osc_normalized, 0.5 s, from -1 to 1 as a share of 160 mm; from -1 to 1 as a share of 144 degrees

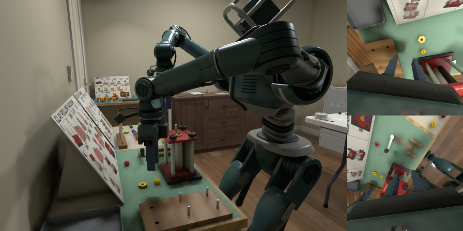R 413 -66 220, 0 1 -100, -76 -65 0, 33. L 520 182 109, -1 1 -100, -42 -91 0, 38. Base. Camera 633 746 372, -29 -93 -22, -95 30 -1

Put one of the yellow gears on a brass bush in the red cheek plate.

[0.167, -0.721, 0.019, -0.002, 0.002, 0.134, 0.41, 0.129, -0.368, -0.400, -0.002, -0.002, -0.033, 0.32, 0.000, 0.000, 0.000]
